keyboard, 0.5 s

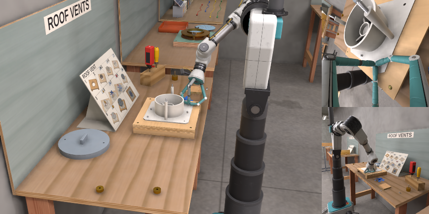R 132 801 1649, -30 71 -64, 28 71 65, 2, tips 0 -8 167, 7 3 167, -6 4 167. Base. Camera 850, 0 43 90, 100 0 0

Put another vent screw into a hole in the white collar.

> i1 x2
